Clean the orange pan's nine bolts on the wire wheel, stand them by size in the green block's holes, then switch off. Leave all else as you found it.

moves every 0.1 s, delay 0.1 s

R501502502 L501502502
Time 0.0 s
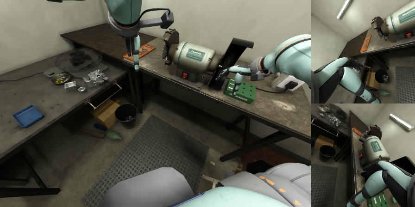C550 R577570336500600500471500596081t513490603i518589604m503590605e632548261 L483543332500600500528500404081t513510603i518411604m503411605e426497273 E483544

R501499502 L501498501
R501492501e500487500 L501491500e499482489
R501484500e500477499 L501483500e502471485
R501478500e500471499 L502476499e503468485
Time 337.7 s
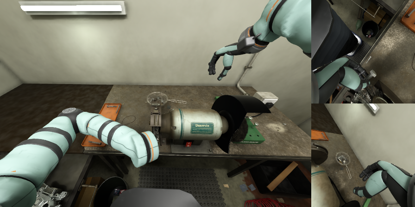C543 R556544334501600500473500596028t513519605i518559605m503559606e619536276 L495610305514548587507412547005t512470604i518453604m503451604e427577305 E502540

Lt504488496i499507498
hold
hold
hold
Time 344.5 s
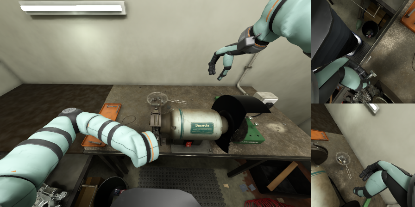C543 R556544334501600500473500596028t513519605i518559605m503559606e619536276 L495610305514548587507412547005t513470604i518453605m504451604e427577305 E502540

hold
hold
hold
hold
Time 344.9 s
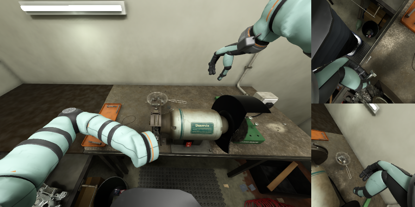C543 R556544334501600500473500596028t513519605i518559605m503559606e619536276 L495610305514548587507412547005t513470604i518453605m504451604e427577305 E502540

hold
hold
hold
hold
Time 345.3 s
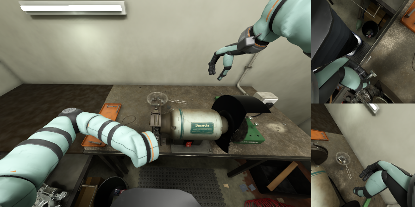C543 R556544334501600500473500596028t513519605i518559605m503559606e619536276 L495610305514548587507412547005t513470604i518453605m504451604e427577305 E502540

hold
hold
hold
hold
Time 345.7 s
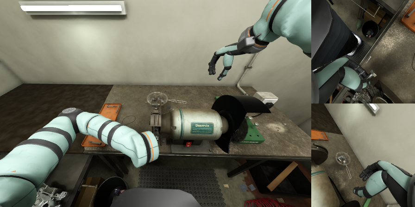C543 R556544334501600500473500596028t513519605i518559605m503559606e619536276 L495610305514548587507412547005t513470604i518453605m504451604e427577305 E502540

hold
hold
hold
hold
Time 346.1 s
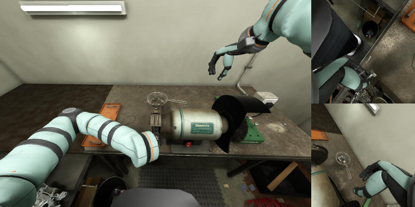C543 R556544334501600500473500596028t513519605i518559605m503559606e619536276 L495610305514548587507412547005t513470604i518453605m504451604e427577305 E502540

hold
hold
hold
hold
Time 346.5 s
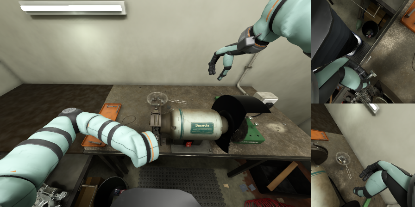C543 R556544334501600500473500596028t513519605i518559605m503559606e619536276 L495610305514548587507412547005t513470604i518453605m504451604e427577305 E502540

hold
hold
hold
L500501499
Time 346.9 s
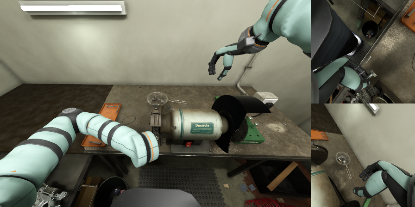C543 R556544334501600500473500596028t513519605i518559605m503559606e619536276 L495610305514548587507412547005t513470604i518453605m504451604e427577305 E502540

hold
L500502498
L500503497
L497503497499500500500
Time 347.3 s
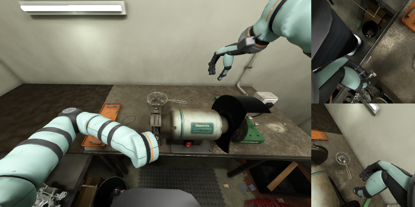C543 R556544334501600500473500596028t513519605i518559605m503559606e619536276 L494610304514548587506412547005t514470604i518453605m504452604e427577305 E502540

L493503496496500500500
L487503496492500501500t500488496m500504498
L482503497489498501500
L480502500486495499500
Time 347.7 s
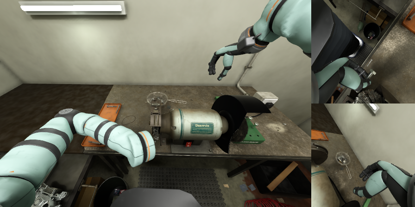C543 R556544334501600500473500596028t513519605i518559605m503559606e619536276 L491611303514553584507415553005t515470604i518452605m504454604e423577304 E502540

L481500504484491498500e474492493
L484499507484487496500
L488499508485483495500
L490499508486481494500
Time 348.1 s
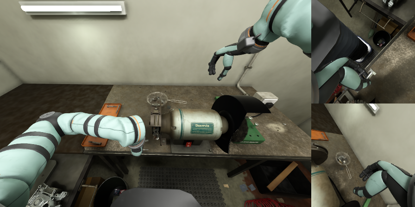C543 R556544334501600500473500596028t513519605i518559605m503559606e619536276 L483611304506571570496430571005t514470604i518452605m503454604e413577300 E502540

L491499509486481494500
L491498509487481494500
L490498509487480494500
L490499509486480493500t499487496e487495493
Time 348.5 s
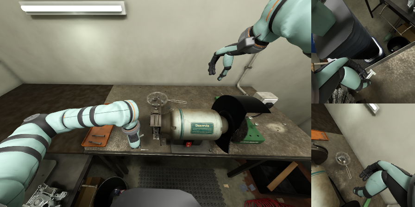C543 R556544334501600500473500596028t513519605i518559605m503559606e619536276 L478611308495584553468448579005t514470604i518453605m503454604e406576297 E502540

L490499509486481493500e487498492
L490499509486481494500
L490499510486480494500
L490500509486480494500
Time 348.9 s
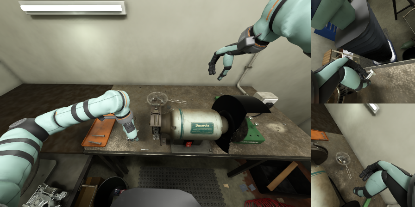C543 R556544334501600500473500596028t513519605i518559605m503559606e619536276 L474610311491595531441470575005t513470604i518453605m503453604e400576293 E502540

L490500509486481494500
L490500509486481493500
L490499509487482494500
L494500505492489497500
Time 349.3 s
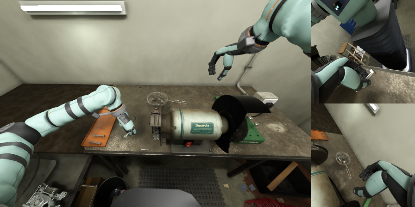C543 R556544334501600500473500596028t513519605i518559605m503559606e619536276 L469610315495600507419492558005t513470604i518453605m503453604e395577289 E502540

L498501501498496499500
hold
hold
hold
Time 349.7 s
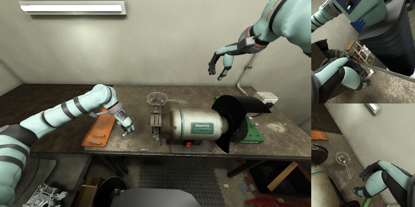C543 R556544334501600500473500596028t513519605i518559605m503559606e619536276 L468610316498600499413498549005t513470604i518453605m503453604e393577287 E502540

hold
hold
L500500500499499499500
L496500503494492497500
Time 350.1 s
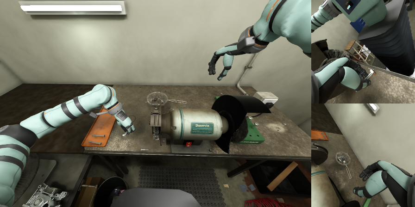C543 R556544334501600500473500596028t513519605i518559605m503559606e619536276 L468610316497600500413498549005t513470604i518453605m503453604e393577287 E502540

L491500507489484495500
L490499509486481494500
R499501499 L491497509485482493500
R494501499 L493494508484483493500t499487495m501503499
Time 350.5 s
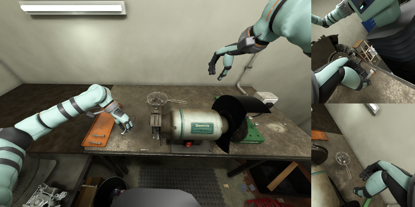C543 R556544334501600500473500596028t513519605i518559605m503559606e619536276 L465609319506599485405510531005t513470604i518453605m503453604e390577284 E502540

R486501498500499500500 L495492507482484493500
R473502498500497500500 L497491507481485493500
R461502499500496501500 L498489507481486492500
R451502499500496501500 L498488506481486492500e499502498
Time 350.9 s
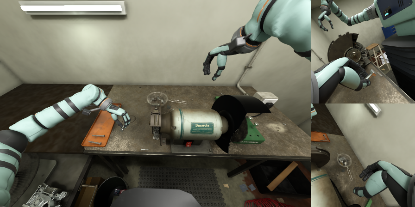C543 R549544333501600500472500596028t513519605i518559605m503559606e615535280 L463605322522590462403525502005t512470604i518453605m504452604e389577282 E502540

R445502498500496500500 L499488506481486492500e500509496
R442502498500495500500 L499488505481486492500e501514494
R442502498500495500500 L499489505481487492500e501514493
R443502498501495501500 L499489505481487492500e502515492
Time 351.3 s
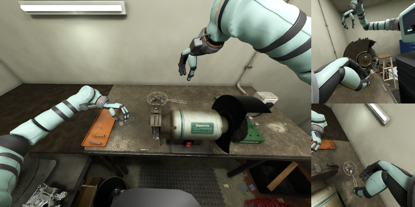C543 R526545333501600500465501594028t513519605i518559605m503559606e600532293 L463598324542572445409533473005t512470604i518453605m504452605e389582280 E502540

R443503498501495501500 L499488504481486492500e501516490
R445503498500495501500 L499489504481486492500e499513488
R448504497500496501500 L499489504481486491500e497510488
R453508496501497501500 L500489504480486491500e498512487
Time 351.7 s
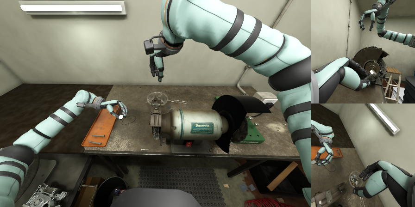C543 R500545333501600499458501591028t513519605i518559605m503559606e579529301 L463593327562548438422531446005t512470604i518453605m504452605e390590275 E502540

R459512496 L500489503481487492500e501516486
R466515495501500501500 L500489503481487492500e502517485
R470518495500501501500 L501489503481487492500t502488495e503517484
R472518495500502501500 L501490503483488493500e504516485
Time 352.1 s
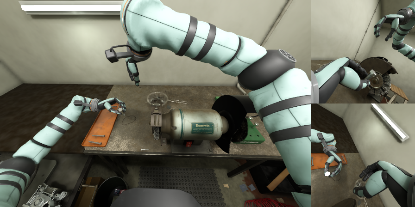C543 R481550332501600500456501590028t513519605i518559605m503559606e563530304 L463586329579521442439520423005t512470604i518453605m504452605e391598269 E502540

R473518494 L500491502485489494500e505514487
R475517494501501501500 L500494501489492495500e504510491
R479515495 L501496500494495497500e502505496
R485510496501501501500 L501498500497498498500
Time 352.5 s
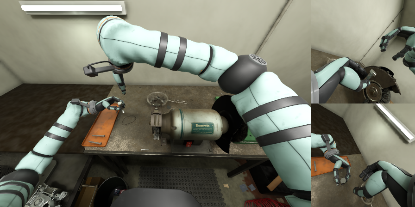C543 R469558330501600500458500591028t513519605i518559605m503559606e552533304 L463582331588501453453506412005t513470604i518453605m504452605e394605263 E502540

R492506497500501500500 L502500499
R497503498
hold
hold
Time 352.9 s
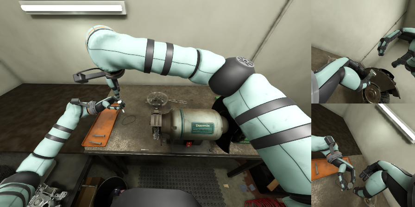C543 R464560329501600500459500591028t513519605i518559605m503559606e547533304 L463581331589498455455504411005t513470604i518453605m504452605e394606262 E502540

R502501499
hold
hold
R502500499
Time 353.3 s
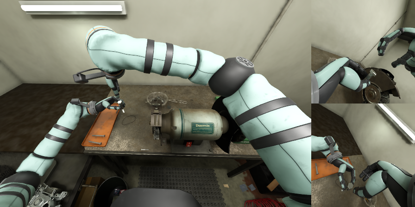C543 R464561329501600500459500591028t513519605i518559605m503559606e547534304 L463581331589498455455504411005t513470604i518453605m504452605e394606262 E502540

R503500499 L502501499t502488496m500505497
hold
hold
L501500499
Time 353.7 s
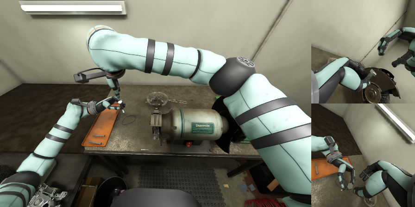C543 R464560329501600500459500591028t513519605i518559605m503559606e547534304 L463581331589498455455504411005t513470604i518453605m504452604e394607262 E502540

hold
hold
hold
hold
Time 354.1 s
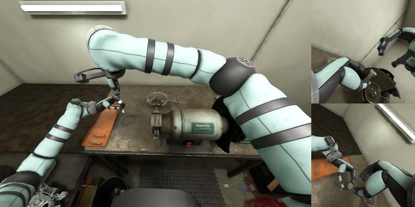C543 R464560329501600500459500591028t513519605i518559605m503559606e547534304 L463581331589498455455504411005t513470604i518453605m504453604e394607262 E502540

hold
hold
hold
hold
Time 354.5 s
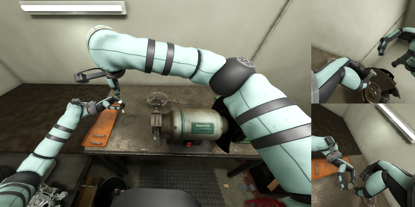C543 R464560329501600500459500591028t513519605i518559605m503559606e547533304 L463581331589498455455504411005t513470604i518453605m504453604e394606262 E502540

hold
hold
hold
hold
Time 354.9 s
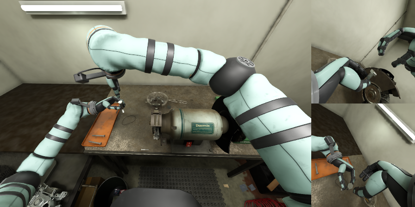C543 R464560329501600500459500591028t513519605i518559605m503559606e547533304 L463581331589498455455504411005t513470604i518453605m504453604e394606262 E502540

hold
hold
hold
hold
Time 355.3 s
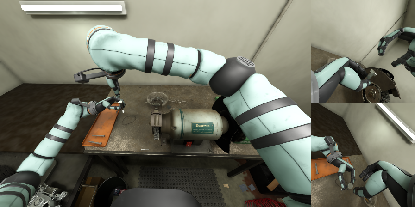C543 R464560329501600500459500591028t513519605i518559605m503559606e547533304 L463581331589498455455504411005t513470604i518453605m504453604e394607262 E502540

hold
hold
hold
hold
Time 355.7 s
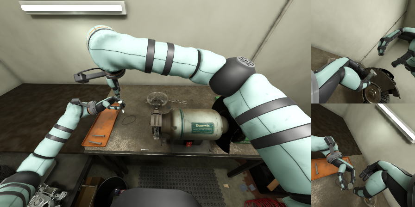C543 R464560329501600500459500591028t513519605i518559605m503559606e547533304 L463581331589498455455504411005t513470604i518453605m504453604e394606262 E502540

hold
Lt502487496m499504499
hold
hold
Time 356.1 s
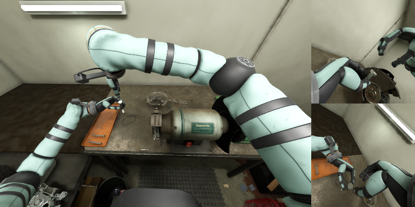C543 R464560329501600500459500591028t513519605i518559605m503559606e547533304 L463581331589498455455504411005t513470604i518453605m504453604e394606262 E502540

hold
hold
hold
hold
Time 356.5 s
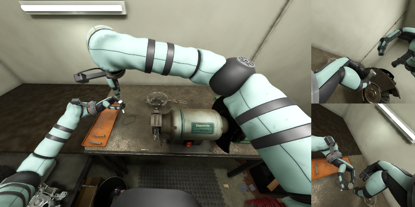C543 R464560329501600500459500591028t513519605i518559605m503559606e547533304 L463581331589498455455504411005t513470604i518453605m503453604e394606262 E502540

hold
R501504498501502501500
R501509498502505501500
R501515499504508500500
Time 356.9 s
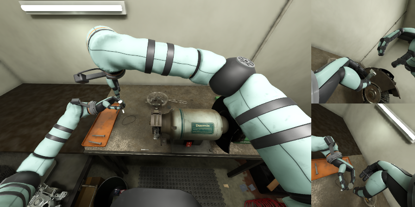C543 R464561329500600500460500592028t513519605i518559605m503559606e547534304 L463581331589498455455504411005t513470604i518453605m503453604e394606262 E502540

R500519499505510500500
R500519499504509501500
R500517499503507501500
R501514499
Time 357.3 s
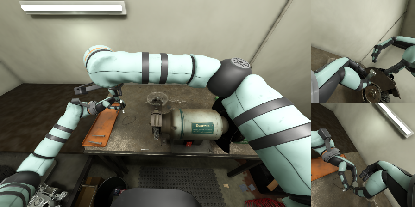C543 R464568329500600506473494596028t513519605i518559605m503559606e546534304 L463581331589498455455504411005t513470604i518453605m503453604e395606262 E502540

R501511499
R501507499
R501504500
R501503499
